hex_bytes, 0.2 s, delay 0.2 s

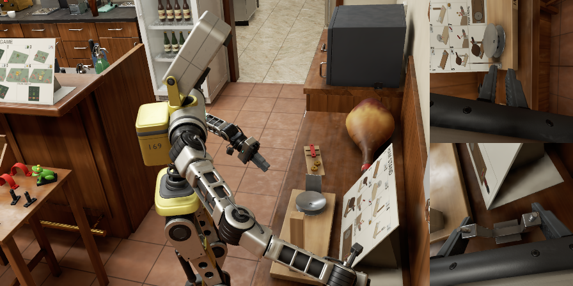R 280 1031 856, 30 73 62, 90 0 -44, 92. L 92 997 1396, 62 47 -62, -33 88 34, 15. Base. Camera 1122, -6 53 85, 99 11 0

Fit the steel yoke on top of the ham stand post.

82F7FC7C37FB8097FA42C800800800800800800DDD800800800
